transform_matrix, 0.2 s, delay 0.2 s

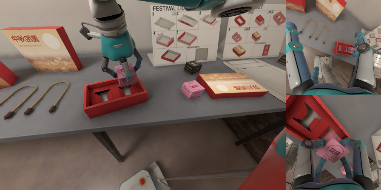R 416 -120 121, 21 -17 -96, -13 -98 14, 52, tips 0 -34 122, 32 0 123, 0 32 123, -32 0 123. L 401 198 378, 51 -31 -80, 63 -50 59, 126, tips 0 72 123, 96 0 108, 0 -73 123, -95 0 110. Base. Head -29 46. Camera 148 -38 292, 61 -33 -72, -48 -88 0
right matrix: 0.970 -0.128 0.206 0.416 -0.095 -0.982 -0.165 -0.120 0.223 0.141 -0.965 0.121; gripper: 0.052; thumb: 0.000 -0.034 0.122; index: 0.032 0.000 0.123; middle: 0.000 0.032 0.123; ring: -0.032 0.000 0.123
left matrix: 0.583 0.634 0.508 0.401 0.810 -0.498 -0.309 0.198 0.057 0.592 -0.804 0.378; gripper: 0.126; thumb: 0.000 0.072 0.123; index: 0.096 0.000 0.108; middle: 0.000 -0.073 0.123; ring: -0.095 0.000 0.110
base: 0.000 0.000 0.000
head: -0.500 0.798

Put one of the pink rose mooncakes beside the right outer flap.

right matrix: 0.978 -0.154 0.143 0.416 -0.120 -0.968 -0.222 -0.116 0.172 0.200 -0.965 0.105; gripper: 0.038; thumb: 0.000 -0.020 0.117; index: 0.003 0.006 0.110; middle: -0.001 0.001 0.109; ring: -0.002 0.005 0.110
left matrix: 0.584 0.632 0.509 0.400 0.810 -0.498 -0.310 0.198 0.058 0.593 -0.803 0.379; thumb: 0.000 0.073 0.123; index: 0.096 0.000 0.109; ring: -0.097 0.000 0.108
head: -0.497 0.796
